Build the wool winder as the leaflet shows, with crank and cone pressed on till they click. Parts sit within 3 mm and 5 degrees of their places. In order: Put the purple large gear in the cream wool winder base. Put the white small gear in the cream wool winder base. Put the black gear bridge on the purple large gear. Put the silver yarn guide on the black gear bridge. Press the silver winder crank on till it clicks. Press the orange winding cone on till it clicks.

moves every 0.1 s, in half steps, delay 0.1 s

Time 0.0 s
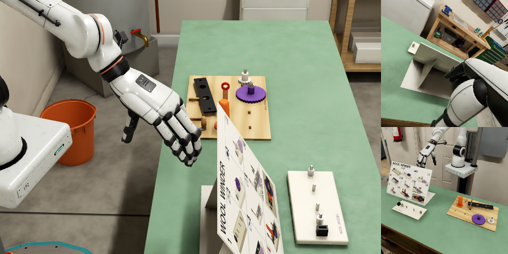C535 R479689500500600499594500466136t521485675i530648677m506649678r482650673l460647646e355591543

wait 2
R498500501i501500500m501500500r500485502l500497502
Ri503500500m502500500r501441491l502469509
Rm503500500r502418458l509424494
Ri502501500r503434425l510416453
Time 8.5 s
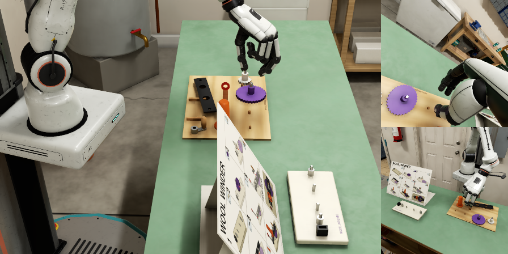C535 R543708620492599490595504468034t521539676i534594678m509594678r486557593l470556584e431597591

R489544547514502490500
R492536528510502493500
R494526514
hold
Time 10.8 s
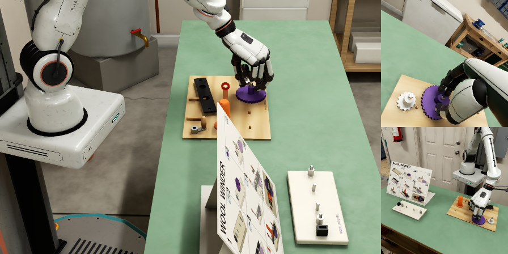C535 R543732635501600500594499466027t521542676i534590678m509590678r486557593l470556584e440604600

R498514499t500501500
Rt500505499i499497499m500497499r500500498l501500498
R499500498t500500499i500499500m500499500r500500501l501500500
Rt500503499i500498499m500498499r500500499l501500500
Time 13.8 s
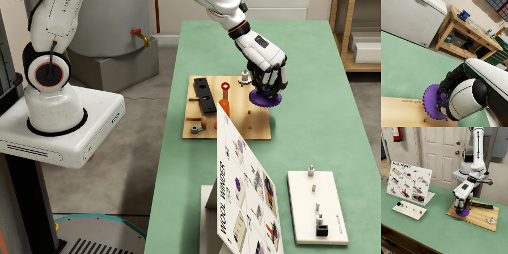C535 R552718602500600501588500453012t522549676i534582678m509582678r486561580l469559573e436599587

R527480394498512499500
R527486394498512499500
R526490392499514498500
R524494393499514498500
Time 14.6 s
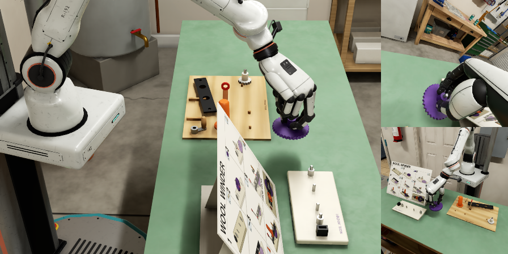C535 R564714555500600501577501436012t522549676i534582678m509582678r486561580l469559573e443602575

R527512394498514499500
R525514394498514499500
R525520396498514499500
R521522410498512499500
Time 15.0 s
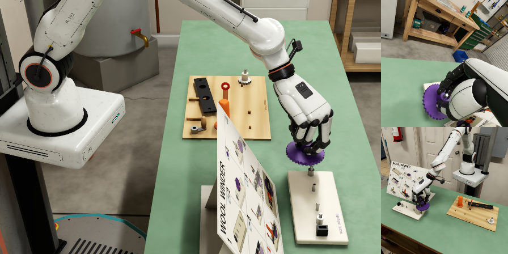C535 R570718532499600501570501429012t522549676i534582678m509582678r486561580l469559573e451608567

R516524435498508499500
R509520462497506497500
R505518482
R500510494
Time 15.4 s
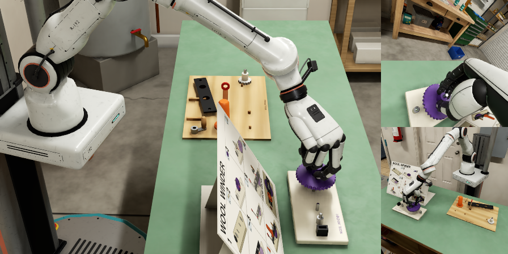C535 R573723517499600501565501424012t522549676i534582678m509582678r486561580l469559573e458614561

R498504501
R498500501
hold
hold
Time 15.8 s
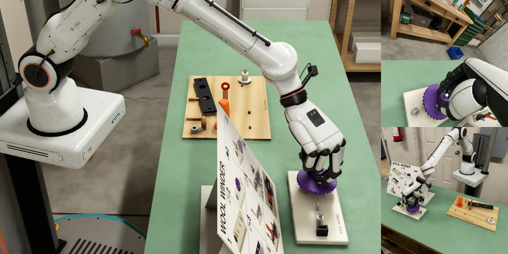C535 R574725516500600500565500424012t522549676i534582678m509582678r486561580l469559573e458614561

hold
hold
R499498502
hold
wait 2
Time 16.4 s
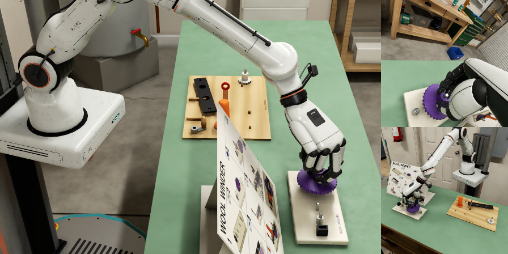C535 R574725516500600499565500424012t522549676i534582678m509582678r486561580l469559573e459614561

R496498499
R492502500501500498500
R492504500501500496500m499495498
R492506500499500496500
R494506502
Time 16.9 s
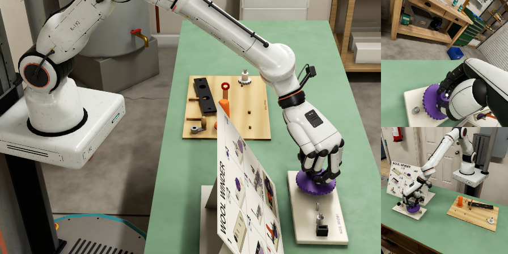C535 R573726516501600500565499424011t522549676i534582678m509582678r486561580l469559573e458614561

R496506501
R498508501
R498510499
R498510499
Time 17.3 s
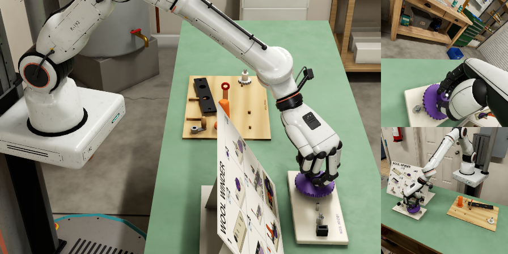C535 R573728516502600499565498424011t522549676i534582678m508582677r486561580l469559573e458614561

R496508501
R496508501
R498508501
R498510499
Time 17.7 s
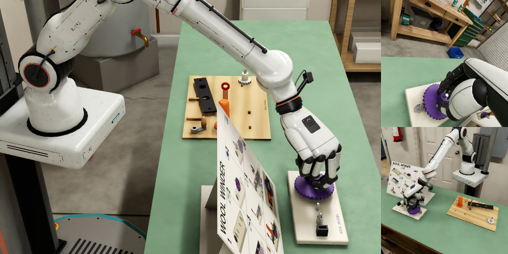C535 R573730516502600499565498424011t522549676i534582678m508582677r486561580l469559573e459615561

R498508499
R498508501
R498508501
R498506501
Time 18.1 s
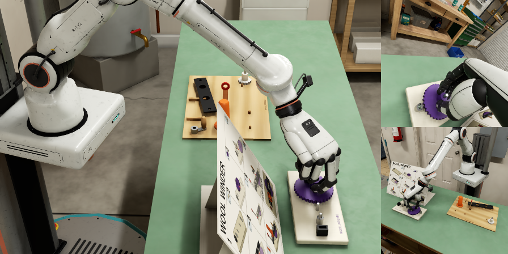C535 R573732516502600499565498424011t522549676i534582678m508582677r486561580l469559573e460616560

hold
hold
R498498499
hold
hold
R498498501
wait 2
Rt500505499i499497499m500498499
Rt500501500i500499500m500499500
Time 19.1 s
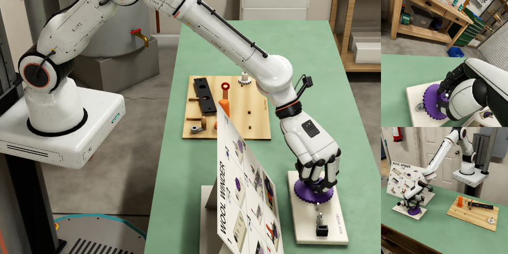C535 R573733516502600499565498424013t522548676i534583678m508582678r486561580l469559573e460616560

Rt500499500i500501500m500501500
Rt500499500i500502500m500502500
Rt500498500i500502500m500503500
Ri500502500
hold
Ri500502500m500502500r500497504l501498503
R498488499t500496500i500506500m500506500r500496505l501496505
R498472499t500493500i500508500m501509500r500496506l501498507
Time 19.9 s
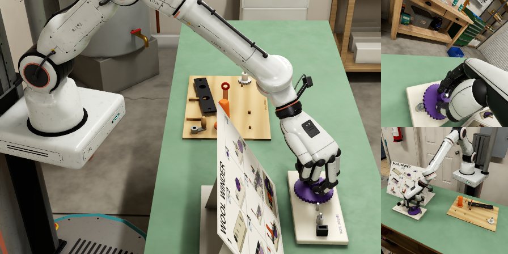C535 R573733516502600499565498424019t521546676i534586678m508586678r486559582l469557575e460616560

R496456501r500499508l500499504
R497448505l500500503
R494452514r500501505l500500502
R493458525r500500503l501500502
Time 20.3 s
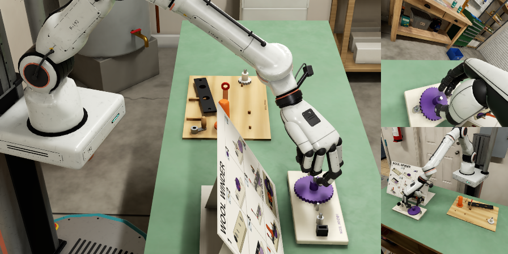C535 R573724517502600499565498424033t521539676i534594678m509594678r486557591l469556581e457613561

R486466544500496500500l501500502
R481468568500492500500l501500503
R476472587501490502500
R474482595501490502500
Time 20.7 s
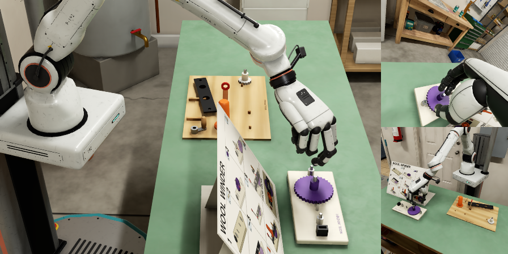C535 R570716529503600499568497426034t521539676i534594678m509594678r486557594l470556584e451608566

R474492600501488502500
R472496600501488502500
R472500600502488501500
R472504600502488501500
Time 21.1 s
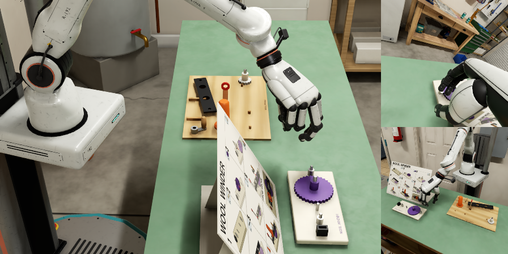C535 R564715551503600498574497432034t521539676i534594678m509594678r486557594l470556584e444602573

R472506600502488501500
R472508600503488503500
R474508600503488503500
R474508600501490502500
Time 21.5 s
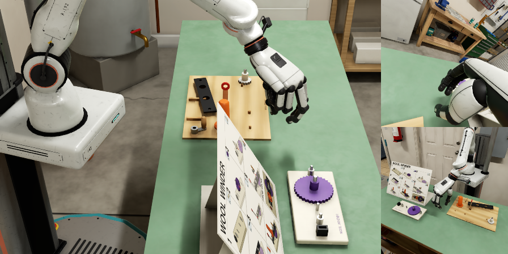C535 R559716573502600499579498439034t521539676i534594678m509594678r486557594l470556584e440600579

R472508600501490502500
R472508600502488501500
R472508600502488501500
R471508598502488501500
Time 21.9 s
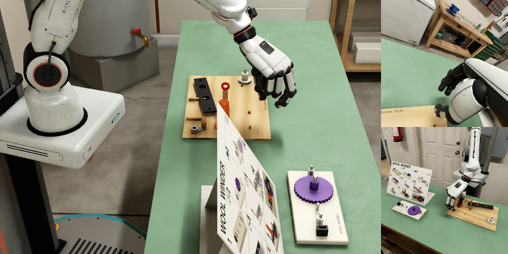C535 R553718595502600499584498446034t521539676i534594678m509594678r486557594l470556584e437599585

R473508598502488501500
R473508598502488501500
R474508600502488501500
R474508600501488502500
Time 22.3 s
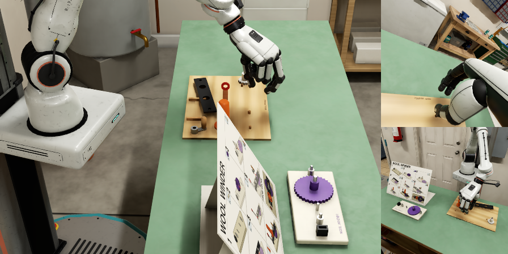C535 R548720617502600499588498453034t521539676i534594678m509594678r486557594l470556584e436600592

R474508600501488502500
R474508600502488501500
R475506591502490501500
R477506582502490501500
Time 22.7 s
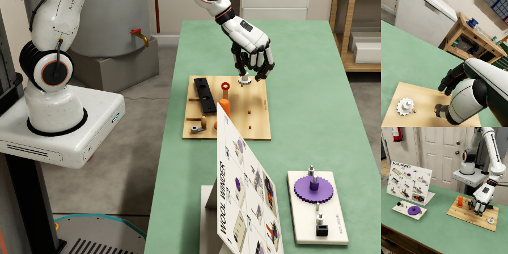C535 R542723639501600499592499461034t521539676i534594678m509594678r486557594l470556584e436602599

R480504566502492501500
R484504551502494501500
R491500532
R495500512502498499500
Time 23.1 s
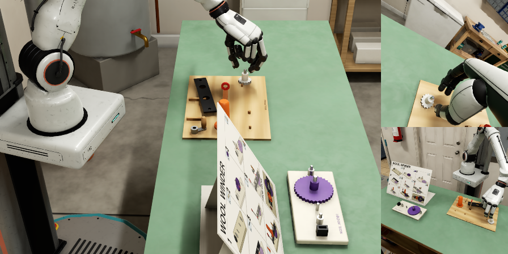C535 R538724653500600499594500466034t521539676i534594678m509594678r486557594l470556584e437604605

hold
hold
hold
hold
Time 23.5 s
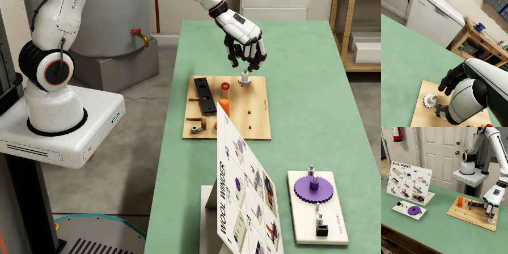C535 R538724654501600500594499466034t521539676i534594678m509594678r486557594l470556584e437604606

hold
R499498496
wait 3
R502506506
R503516511
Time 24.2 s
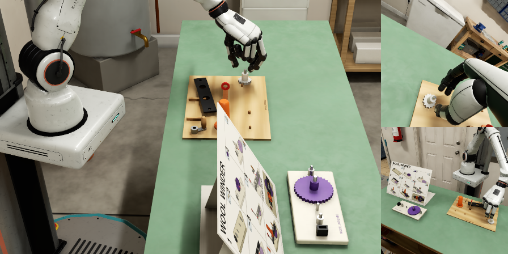C535 R538724654501600500594500466034t521539676i534594678m509594678r486557594l470556584e437604606

R502526514
R502530512t500502500i500497500m500498500
R500532506t500504500i500495500m500495500
R500528500t500504500i500495500
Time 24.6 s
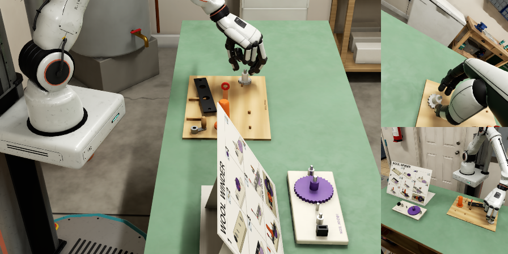C535 R539729657500600500594500466033t521540676i534593678m509594678r486557594l470556584e440607609

R499522498t500504500m500496500
R498514499t500502500m500499500
R498508499t500505499i499496499m500497499r500501497l500500498
Rt500499500i500499500m500499500r499500500l500500501
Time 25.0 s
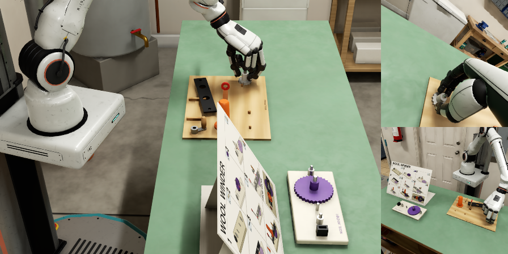C535 R540735657500600500594500466023t521544676i534588678m509589678r486557594l470556584e442609611

Rt500503499i500498499m500498499r500500499l500500499
Rt500500501i500499501m500499501r500500502l500500501
Rt500503501i500497501m500496501
Rt500503501i500496501
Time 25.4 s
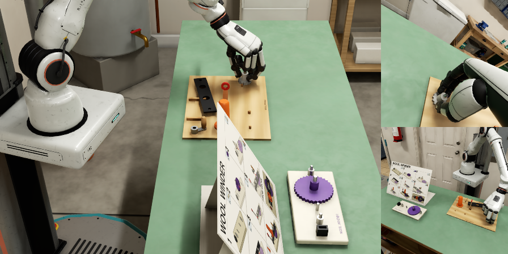C535 R540735657501600500594500466018t522547676i534585678m509587678r486557593l469556584e442609611

Rt500505500i500493500m500494500
Rt500502499i500497499m500498499
Rt500506498i499497498m500497498r500500498l501500499
Rt501511497i499496498m500496498r500500496l501501496
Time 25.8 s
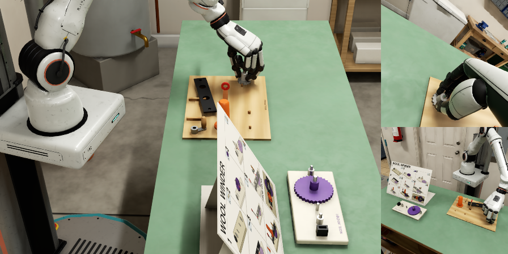C535 R540735657501600500594499466014t521547677i534582679m509583678r486557594l469556585e442609611

Rt501513496i499495498m499495498r500500496
Rr500500496l501501496
Ri498493498m500494498r500500496l501501497
Rr500501496l501501497
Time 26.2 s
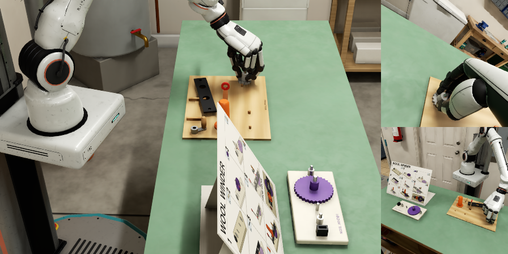C535 R540735657501600500594500466011t521551676i534582678m508583678r486557588l470557580e442609611

Rr500501496l500501497
hold
R498496499t502511497r499501496l500501497
R498482499
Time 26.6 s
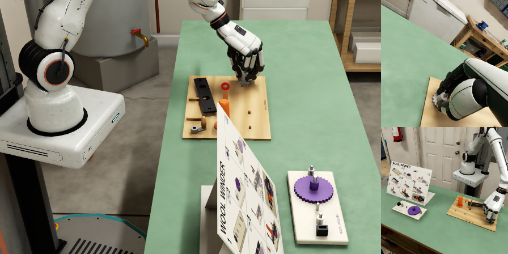C535 R540735657501600500594499466011t521550676i534582678m509583678r486558584l470558576e442609611

R499468496r500501497l500501497
R500464492
R501466483r500502498
R506464465
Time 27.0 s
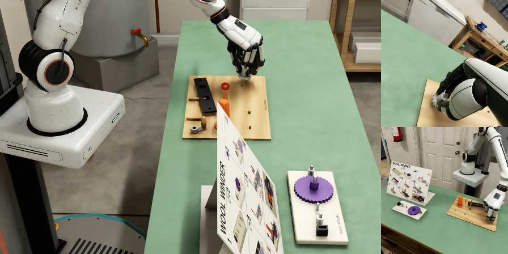C535 R540729656501600500594499466011t521550676i534582678m509583678r486559580l469559573e440607609

R510462443
R516462420
R518464407
R520468400
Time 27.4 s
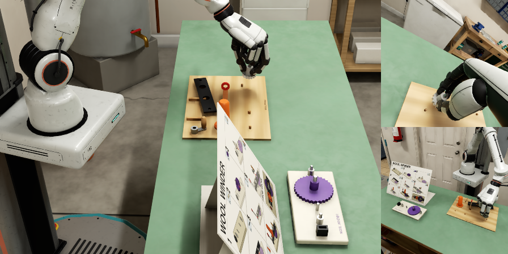C535 R543721642501600500594499466011t521550676i534582678m509583678r486560580l469559572e437603601

R519470398
R519474396
R519476398
R519478396498502501500
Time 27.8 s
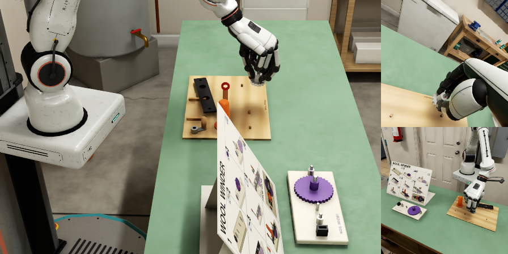C535 R547716620500600500594500466011t521550676i534582678m509583678r486560580l469559572e433598591

R521476397t503511497r499501499
R519480396499502498500
R519482396499502498500
R518486394
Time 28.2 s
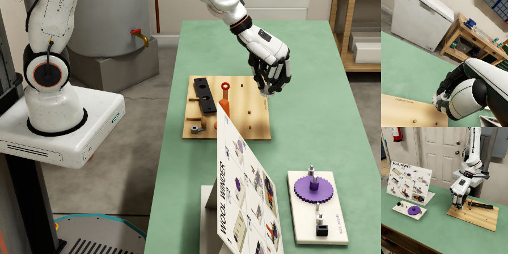C535 R552712597500600500594500466011t522550676i534582678m509582678r485561579l469560572e431597584

R521488396
R521490396
R520490394
R520492394499502498500
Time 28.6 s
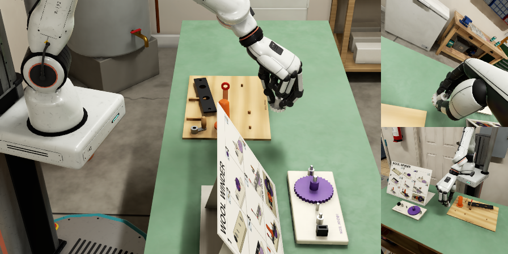C535 R557710575499600500594501465011t522550676i534582678m509582678r485561579l469560572e432597578

R520496394
R519498396
R519500396498502499500
R520502394
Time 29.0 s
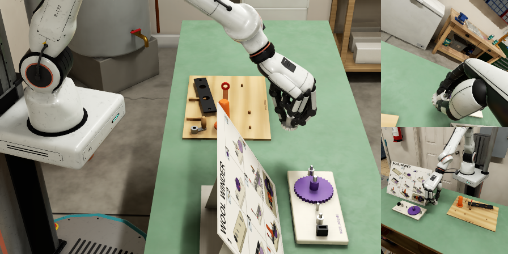C535 R562710552499600501594501465011t522550676i534582678m509582678r485561579l469560572e437598571

R520506394
R520508392499502498500
R517510397
R517514397
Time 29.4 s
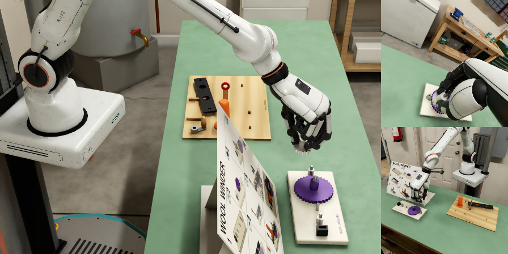C535 R566711528499600501593501464011t522550676i534582678m509582678r485561579l469560572e443603563

R519518398
R520526400
R517534411
R511534438498502499500
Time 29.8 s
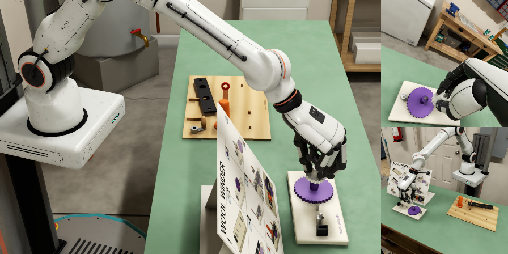C535 R571717506499600501593501464011t522550676i534582678m509582678r485561579l469560572e451610553

R504528465
R502522485
R500520492
hold
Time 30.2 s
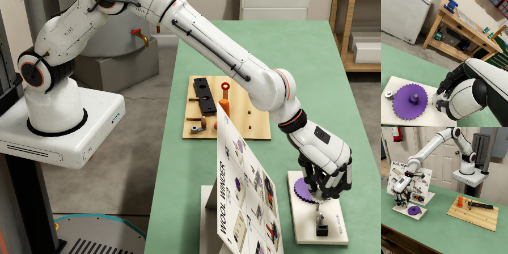C535 R572723499499600500593501463011t522550676i534582678m509582678r485561579l469560572e455616548

hold
R499498502
hold
hold
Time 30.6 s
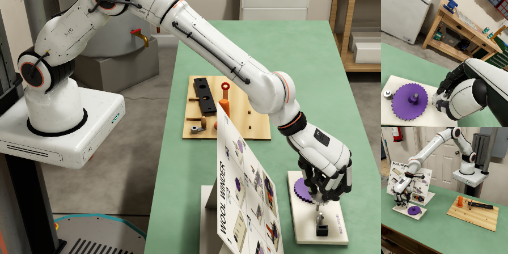C535 R573724499499600500593500463011t522550676i534582678m509582678r485561579l469560572e456616548

hold
hold
R499496502
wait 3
R496500499501498498500
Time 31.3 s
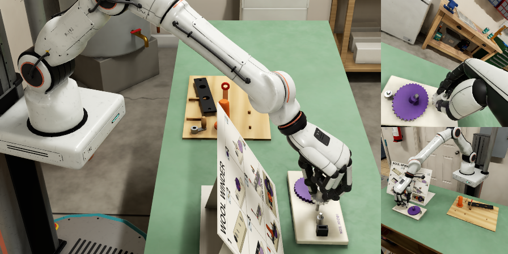C535 R573724499499600500593500463011t522550676i534582678m509582678r485561579l469560572e456616548

R494502500501494498500
R494504500499492498500
R496504499499490498500
R494506500502490499500
